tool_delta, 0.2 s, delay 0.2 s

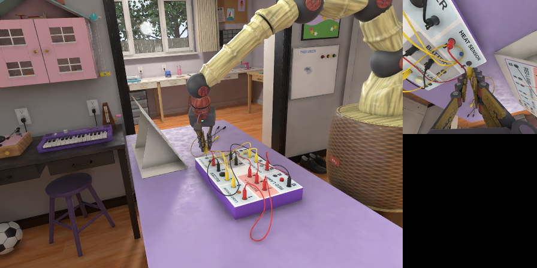R -5 384 930, 4 92 39, -99 -2 17, 10. Base. Camera 490, -2 34 94, 100 6 0

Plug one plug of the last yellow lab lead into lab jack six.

R503498508500500500495 B500500500
